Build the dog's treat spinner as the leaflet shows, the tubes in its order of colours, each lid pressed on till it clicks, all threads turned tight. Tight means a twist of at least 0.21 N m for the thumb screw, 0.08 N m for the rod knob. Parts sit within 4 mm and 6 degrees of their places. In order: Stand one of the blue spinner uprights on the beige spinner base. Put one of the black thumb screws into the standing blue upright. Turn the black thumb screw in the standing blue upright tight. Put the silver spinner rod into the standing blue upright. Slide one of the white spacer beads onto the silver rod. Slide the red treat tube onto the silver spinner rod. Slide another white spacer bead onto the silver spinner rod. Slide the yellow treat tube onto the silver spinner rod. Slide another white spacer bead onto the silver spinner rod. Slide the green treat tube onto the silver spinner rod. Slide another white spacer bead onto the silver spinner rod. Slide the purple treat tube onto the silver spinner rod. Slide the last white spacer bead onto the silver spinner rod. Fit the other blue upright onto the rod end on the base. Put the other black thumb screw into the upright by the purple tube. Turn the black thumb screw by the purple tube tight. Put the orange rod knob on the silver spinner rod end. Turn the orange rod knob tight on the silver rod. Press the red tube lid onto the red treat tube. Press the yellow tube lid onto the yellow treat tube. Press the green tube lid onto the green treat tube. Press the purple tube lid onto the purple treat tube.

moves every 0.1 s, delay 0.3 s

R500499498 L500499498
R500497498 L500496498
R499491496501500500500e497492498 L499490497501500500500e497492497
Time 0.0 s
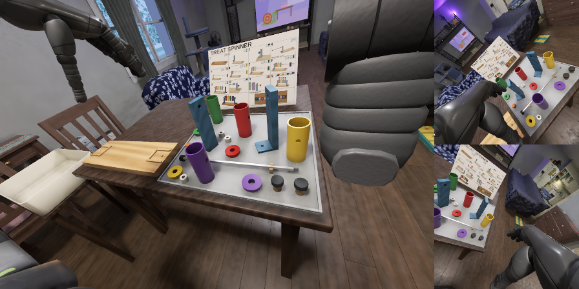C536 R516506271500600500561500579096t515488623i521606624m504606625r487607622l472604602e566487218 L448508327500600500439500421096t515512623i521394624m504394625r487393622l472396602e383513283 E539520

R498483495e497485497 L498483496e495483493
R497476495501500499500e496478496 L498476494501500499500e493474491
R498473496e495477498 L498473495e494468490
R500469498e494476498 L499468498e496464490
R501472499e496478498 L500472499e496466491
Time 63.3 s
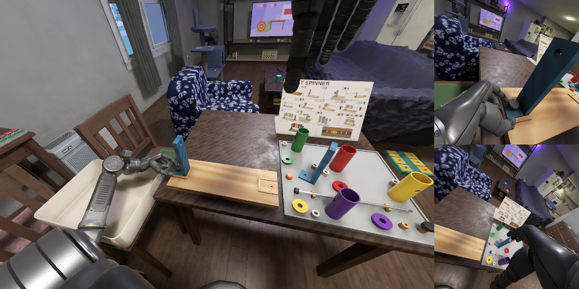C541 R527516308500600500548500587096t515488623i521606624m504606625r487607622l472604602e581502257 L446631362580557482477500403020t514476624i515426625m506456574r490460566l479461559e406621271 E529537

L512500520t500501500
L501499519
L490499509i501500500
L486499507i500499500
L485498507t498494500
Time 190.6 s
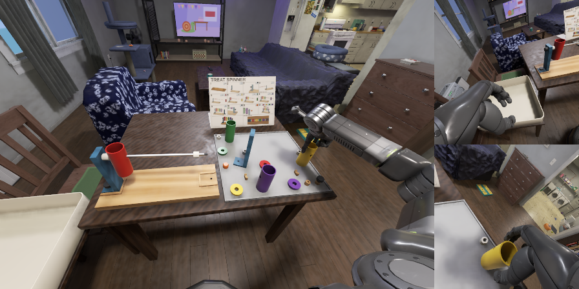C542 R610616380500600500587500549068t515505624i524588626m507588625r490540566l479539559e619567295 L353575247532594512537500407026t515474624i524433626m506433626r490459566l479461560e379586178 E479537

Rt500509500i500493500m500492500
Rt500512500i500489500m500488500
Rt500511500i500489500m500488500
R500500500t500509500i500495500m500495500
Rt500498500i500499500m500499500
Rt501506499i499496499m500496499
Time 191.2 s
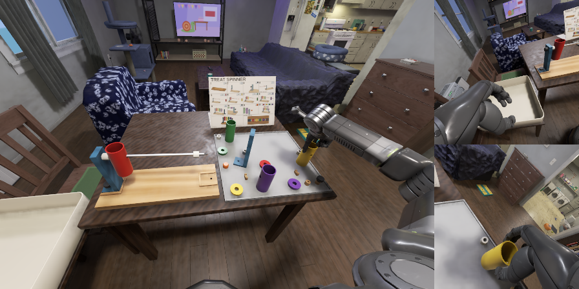C542 R610616380500600500587500549050t515514625i524579626m507579625r490540566l479539559e620567295 L353575247532594513537500407026t515474624i524433626m506433626r490459566l479461560e379586178 E479537

Rt501514498i499492499m499492498r500500497l500500497
Rt501521496i499490498m499490497l501500497
Rr500500497
Rt501521496i499489498m500489497r500500497l501501498
Rl500500498
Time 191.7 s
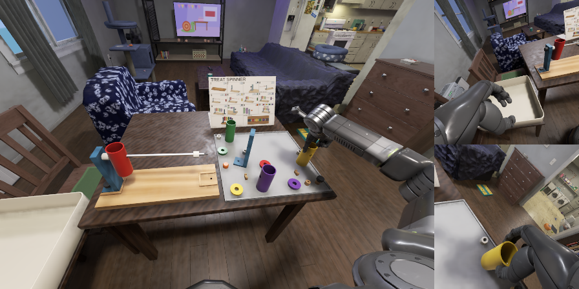C542 R610616380500600500587500549046t515515624i524576625m506577625r490540564l479539558e620567295 L353575247532594513537500407026t515474624i524433626m506433626r490459566l479461560e379586178 E479537

Rr500500497l500500498
Rr500500497l500500498
R500492500
R500478500r500501498l500501498
R499461500
R498448500500499500500
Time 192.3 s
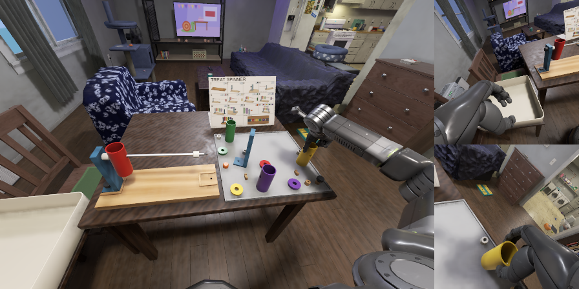C542 R610616380500600500587500549045t515516624i524576625m506576625r491540559l479540554e620567295 L353575247532594513537500407026t515474624i524433626m506433626r490459566l479461560e379586178 E479537

R491443498500496500500r499501499l500501499
R481444495500492500500
R468451491500487500500
R459458488500483500500r500501499
R453465486500481501500
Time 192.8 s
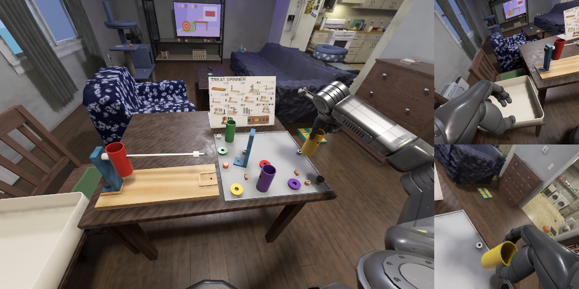C542 R608594380500600500585500552045t515516624i524576625m506576625r490541557l478541552e619564296 L353575247532594513537500407026t515474624i524433626m506433626r490459566l479461560e379586178 E479537

R450469486500480501500
R449471485500479501500
R449473485500479501500e488498515
R448476485500479502500e490494513
R447481485500479502500e489488513
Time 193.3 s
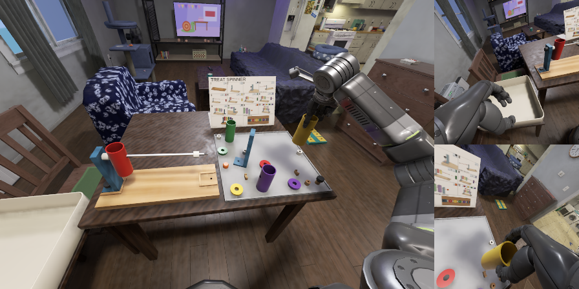C542 R586576373499600501566500575045t515516624i524576625m506576625r490542556l478542551e617562300 L353575247532594512537500407026t515474624i524433626m506433626r490459566l479461560e379586178 E479537

R447487485500479501500e490490512
R446493485501479501500e489491512
R446501485500479501500e489495512
R445506484500479502500
R444510484500478502500
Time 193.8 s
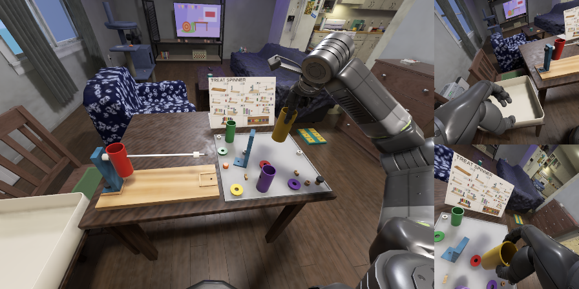C541 R560566366498600501535500594045t515516624i524576625m506576625r490542556l478542551e611559307 L353576247532594513537500407026t515474624i524433626m506433626r490459566l479461560e380586178 E479537

R444511484500479502500
R447514485500479501500
R453519486501479501500
R462527488501479501500
R473535492500479502500
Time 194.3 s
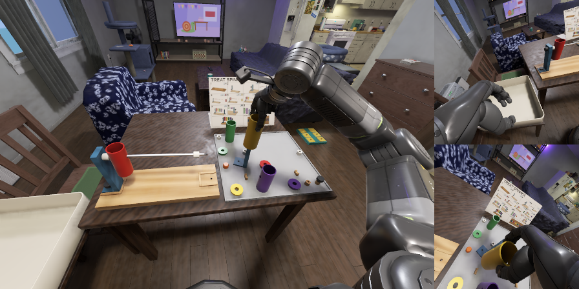C542 R533570358496600500500500600045t515516624i524576625m506576625r490542556l478542551e603560314 L353576247532594512537500407026t515474624i524433626m506433626r490459566l479461560e380586178 E479537

R480544495500479502500
R484550497500479502500
R480543498499484501500
R473524499499490501500
R474507499499496501500
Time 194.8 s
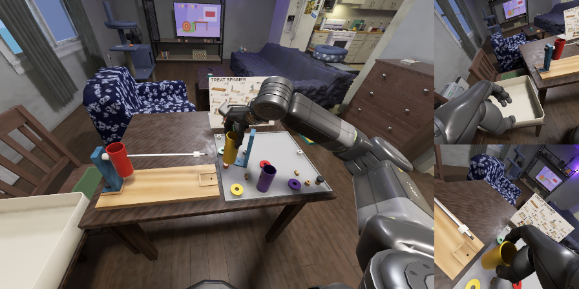C542 R516587353494600499464499593045t515516624i524576625m506576625r490542556l478542551e599568316 L353576247532594513537500407026t515474624i524433626m506433626r490459566l479461560e380586178 E479537

R486500500
hold
R502499500500500500500
hold
hold
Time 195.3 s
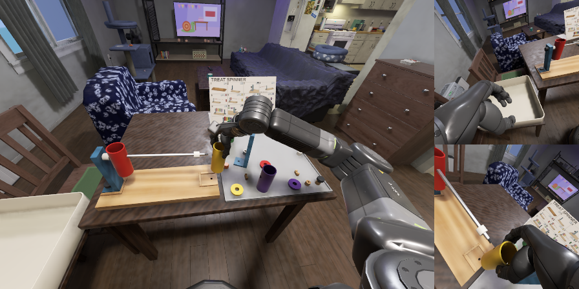C542 R507596353494600497453500588045t515516624i524576625m506576625r490542556l478542551e595574317 L353576247532594512537500407026t515474624i524433626m506433626r490459566l479461560e380586178 E479537

hold
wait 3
R502500500
hold
hold
hold
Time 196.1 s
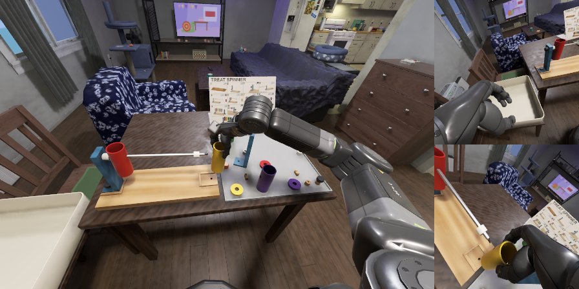C542 R507595353494600497453500588045t515516624i524576625m506576625r490542556l478542551e595574318 L353576247532594513537500407026t515474624i524433626m506433626r490459566l479461560e380586178 E479537

R498499500
R495498500
R492498499
R490498499
R488498498
R486498498
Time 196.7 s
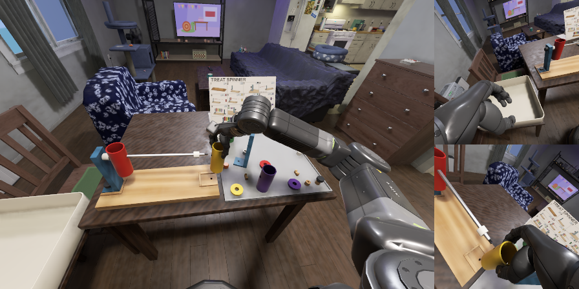C542 R505595352494600497453500588045t515516624i524576625m506576625r490542556l478542551e594574318 L353576247532594513537500407026t515474624i524433626m506433626r490459566l479461560e380586178 E479537

R484498498
R481498498
R480498497
R478498497
R475498496
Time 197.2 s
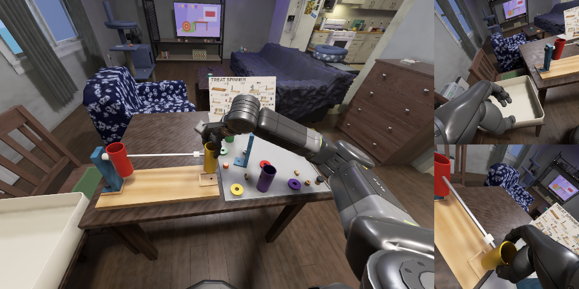C542 R498595351494600497453500588045t515516624i524576625m506576625r490542556l478542551e587575321 L353576247532594512537500407026t515474624i524433626m506433626r490459566l479461560e380586178 E479537

R470497496
R461497495
R452496494
R446496493
R446496492e447493506
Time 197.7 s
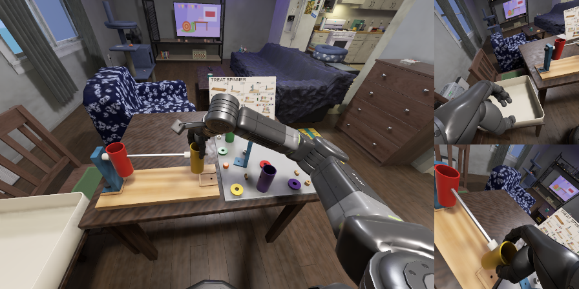C542 R485594350494600497453500588045t515516624i524576625m506576625r490542556l478542551e575576326 L353576247532594512537500407026t515474624i524433626m506433626r490459566l479461560e380586178 E479537

R447496492500500501500e448491503
R447496492
R448496493
R451496493
R465497495
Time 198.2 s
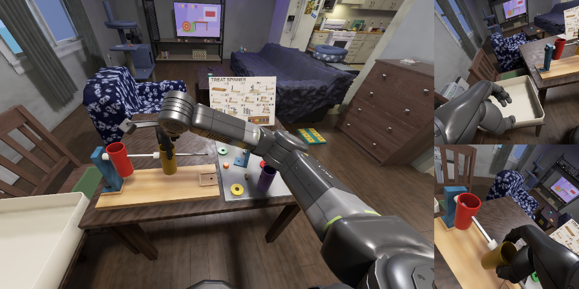C542 R459592346494600496453500588045t515516624i524576625m506576625r490542556l478542551e550574330 L354576247532594512537500407026t515474624i524433626m506433626r490459566l479461560e380586178 E479537

R480498497
R494499499
hold
hold
hold
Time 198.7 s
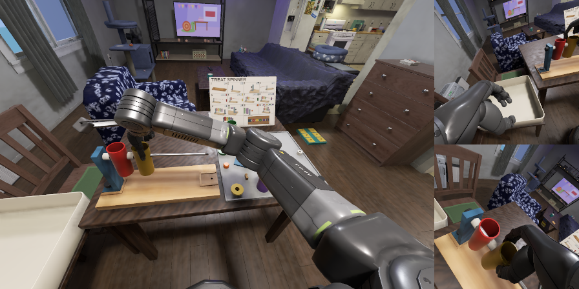C542 R441591344494600496453500588045t514516624i524576625m506576625r490542556l478542551e531570328 L354576247532594512537500407026t515474624i524433626m506433626r490459566l479461560e381586178 E479537

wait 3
Rt500511498i499494499m500495499
Rt499500500i500499500m500499500
Rt500499500i500501500m500501500
Rt500499500i500502500m500502500
Rt500499500i500503500m500502500
Rt500498500i500503500m500503500
Rt501495500i500506500m500506500r500500503l500498502
Rt501496500m500505500r500499504l501498503
Rt501498500r500497505l501498504
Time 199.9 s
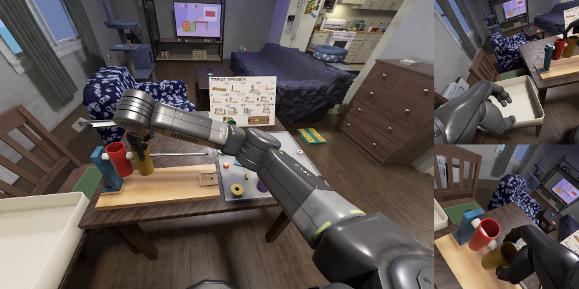C542 R441591344493600497453500588050t514513624i524578625m506579625r490542556l478542551e531571327 L354575247532594512537500407026t515474624i524433626m506433626r490459566l479461560e380586178 E479537

Rr500499505l501499505
Rr500500504
Rr500501503l500500503
Rr500500502
Rr500500502l500500502
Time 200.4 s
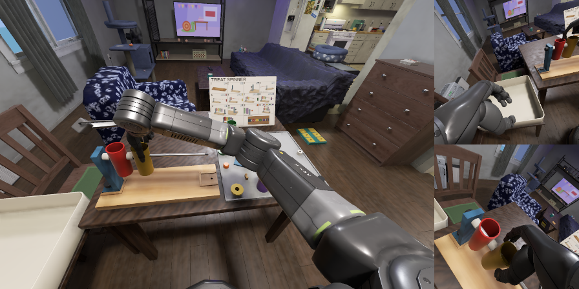C542 R441591344493600497453500588060t515509624i524584625m506584625r490540562l479539556e531571327 L354575247532594512537500407026t515474624i524433626m506433626r490459566l479461560e380586178 E479537

Rl500500501
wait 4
R501499499
hold
hold
R502485501t500506500i500494500m500495500
R504472504t500511500i500489500m500489500
R514468519500497500500t500505500i500498500m500498500
R524476535500494499500t500499500i500499500m500499500e521484507
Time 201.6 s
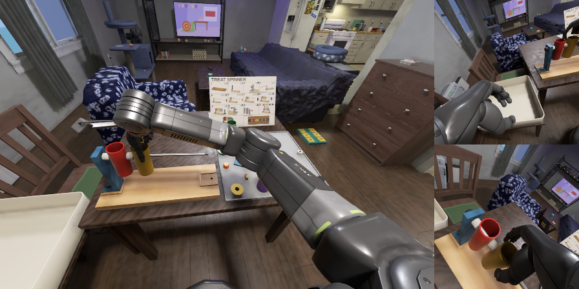C542 R441591344493600497453500588060t515509624i524584625m506584625r490541566l479539560e531571327 L354575247532594512537500407026t515474624i524433626m506433626r490459566l479461560e380586178 E479537

R533485548500493499500t500506499i499496499m500497499r500500499
R535493551501492500500t501514498i499491499m500492498r500500497l501500497
R535500551501492500500t500501500i500499500m500499500r500499500l501500500
R535500552501492500500t500498501i500501501m500501501r500500501l500500501
R535499551501492500500t500504500i500498500m500497500r500500501l500500501
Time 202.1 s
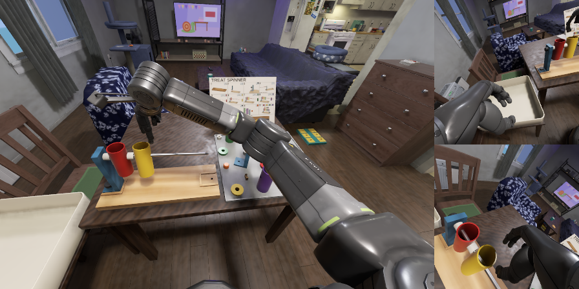C541 R448580356495600496447500585047t515516624i524577625m506578625r490541566l479539560e537564330 L354576247532594513537500407026t515474624i524433626m506433626r490459566l479461560e380587178 E479537

R535499551501492500500t500501500i500499500m500499500r500500501l500500501
R535499550501492499500t500505500i500497500m500498500l500500499
R535500550501492499500t499497501i500501501m500501501l500500501
R538502547501491500500i500501500l500501500
R543506543502491500500t500497500l500500501
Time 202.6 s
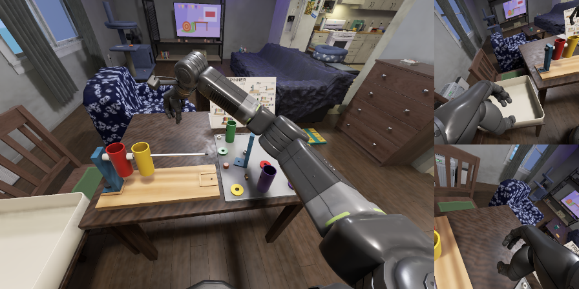C542 R465580381496600496436500577034t516524624i523572625m506573624r490540566l479539559e547563331 L354576247532594512537500407026t515474624i524433626m506433626r490459566l479461560e380587178 E479537

R548512532502491500500
R552518520502491499500
R555524506501491499500e538515498
R554527496501491499500e546521495
R554529490501491499500e548524491
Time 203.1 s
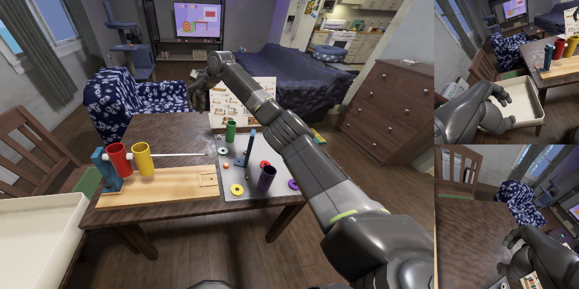C542 R484583403497600497425500566038t515521624i523573625m506574625r490540566l479539560e550560332 L354576247532594512537500407026t515474624i524433626m506433626r490459566l479461560e380587178 E479537

R553530488500492500500e545524488
R553529487500492500500e543520485
R553531487500492500500e540518484
R553531488500492499500
R552532488500492499500
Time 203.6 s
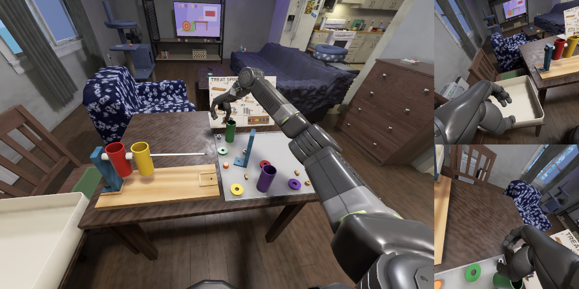C542 R510596402499600499416500554038t515521624i523573625m506574625r490540566l478539560e571570328 L353576247532594512537500407026t515474624i524433626m506433626r490459566l479461560e380586178 E479537

R548536489500492499500
R542540490500493500500
R526540494500496500500
R512535497
R502522499
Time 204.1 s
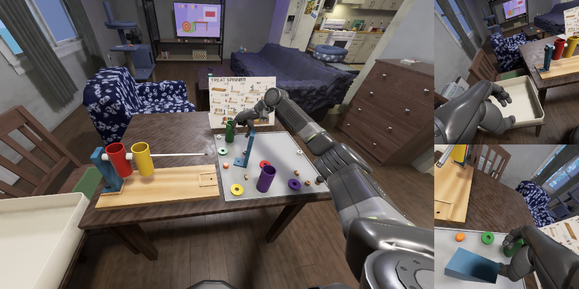C542 R536613396500600500409500542038t515521624i523573625m506574625r490540566l478539560e588578320 L353576247532594513537500407026t515474624i524433626m506433626r490459566l479461560e380587178 E479537

hold
hold
R501499500
hold
hold
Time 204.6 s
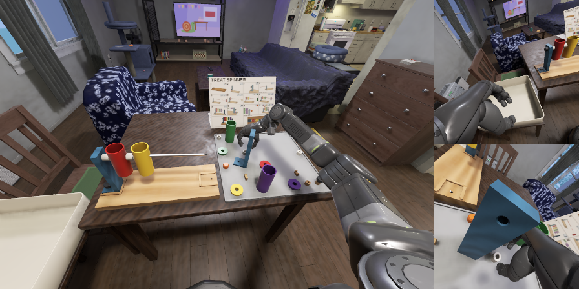C542 R542627395500600499408500539038t515521624i523573625m506574625r490540566l478539560e591583316 L353576247532594512537500407026t515474624i524433626m506433626r490459566l479461560e380587178 E479537

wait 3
R500499500
hold
hold
R500500500
hold
hold
R500514500
R499528500
R499532500
R500522500501500500500
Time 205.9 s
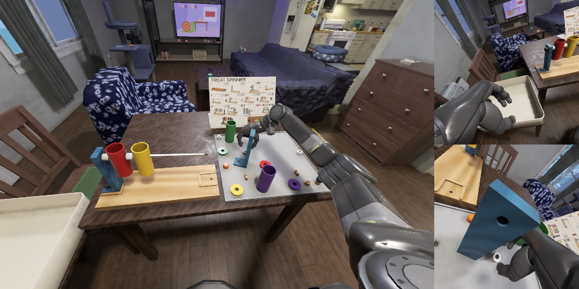C542 R542627395500600500408500539038t515521624i523573625m506574625r490540566l478539560e591583316 L353576247532594512537500407026t515474624i524433626m506433626r490459566l479461560e380587178 E479537

R501510500
hold
hold
Rt500503500i500498500m500497500
Rt500509500i500492500m500491500
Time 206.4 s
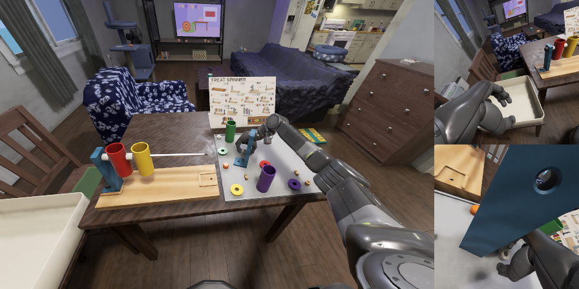C542 R542638395500600500408500539038t515521624i523573625m506574625r490540566l478539560e589588315 L353576247532594512537500407026t515474624i524433626m506433626r490459566l479461560e380587178 E479537

Rt500512500i500489500m500488500
Rt500511500i500489500m500488500
Rt500502499i500499500m500498499l500500499
Rt500507498i500499499m500498498r500500498l500500498
Rt501513496i499497498m500496497r500500497l501500497
Rt501513496i499495498m500494497r500500497
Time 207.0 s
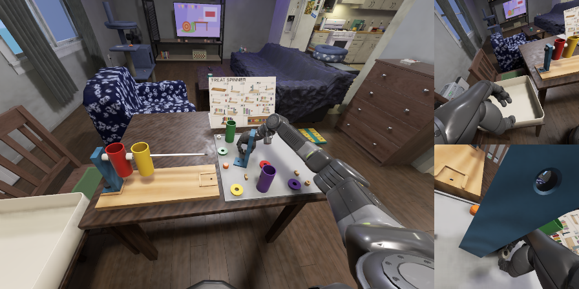C542 R542638395500600500408500539019t515530625i524564626m506563626r490540566l478539560e589588315 L353576247532594512537500407026t515474624i524433626m506433626r490459566l479461560e380587178 E479537

Rt501513496i499493498m500492497r500500497l501501497
Rt501512497r500500497
Rr500500497l501500498
Rr500500497l500500498
hold
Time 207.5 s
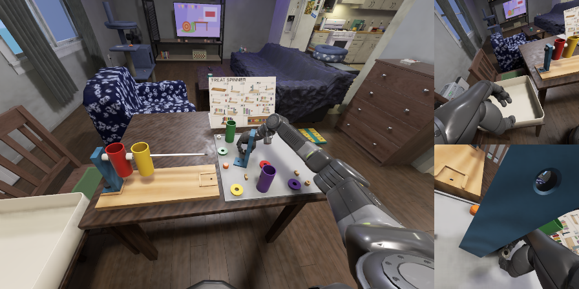C542 R542638395500600500408500539017t515532624i524564625m506564625r490540563l479539557e589588315 L353576247532594512537500407026t515474624i524433626m506433626r490459566l479461560e380587178 E479537

Rt501513496i499495499m499494498r500501497l500500498
R499493501
R497480502500501500500l500501498
R493465506500503500500e501485507
R487454511500505500500i499493498r499501499e496480512
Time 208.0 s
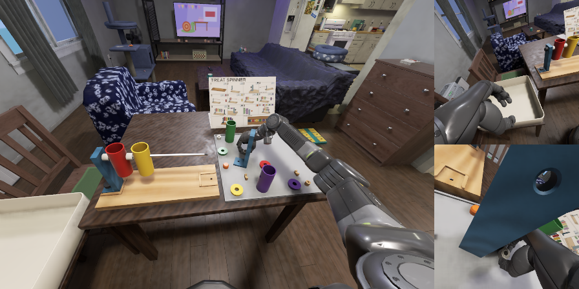C542 R542638395500600500408500539016t515532624i524564625m506563625r491540558l479540553e589588315 L353576247532594512537500407026t515474624i524433626m506433626r490459566l479461560e380587178 E479537

R482448515500506500500e488478515
R479446516500507500500r499501499l500501499e483477516
R479447517500507500500
R479447517500508500500
R479447516500508500500r500502499
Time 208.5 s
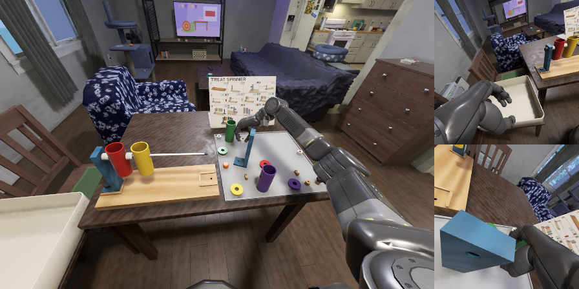C542 R536618400500600500411500545016t515532624i524564625m506563625r490541557l478541551e587580319 L353575247532594512537500407026t515474624i524433626m506433626r490459566l479461560e380586178 E479537

R479446516500508500500
R480447511498508502500
R481447504496510504500
R484452493493512507500
R489461483490513509500
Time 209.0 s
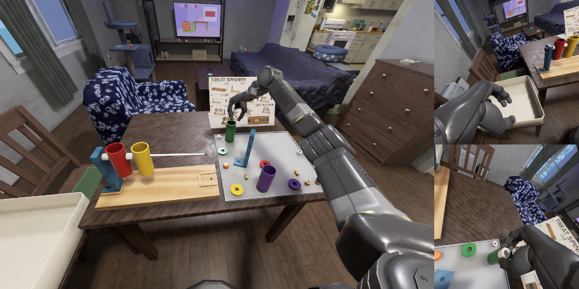C542 R525593408500600500418500557016t515532624i524564625m506563625r490543555l478542551e575568328 L353576247532594512537500407026t515474624i524433626m506433626r490459566l479461560e380586178 E479537

R493472474488512511500
R497480470488511511500e522505494
R499485468488510511500
R500486466487510512500
R500488465486510513500
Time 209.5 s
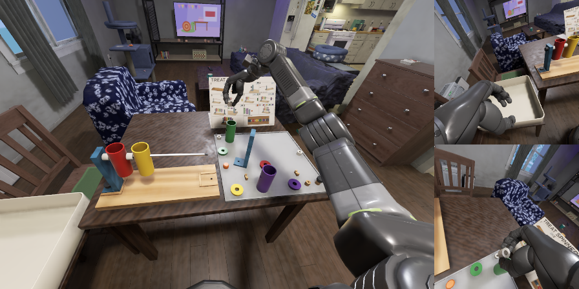C542 R518573401485598486431500572016t515532624i524564625m506563625r490543555l478542551e572560329 L353576247532594512537500407026t515474624i524433626m506433626r490459566l479461560e380586178 E479537

R500488465486510513500
R500488465487510512500
R500488466487510512500
R499489466487510512500
R499490466486510512500
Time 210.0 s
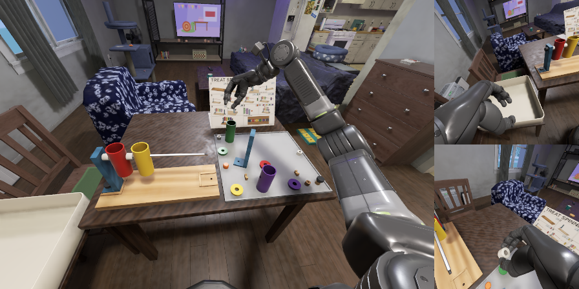C542 R516567384462588471444503583016t515532624i524564625m506563625r490543555l478542551e584565325 L353576247532594512537500407026t515474624i524433626m506433626r490459566l479461560e380587178 E479537

R500492467487510512500
R500494469487510512500e526508481
R500499472487510512500e527507479
R500504475487510513500
R500510479487510513500
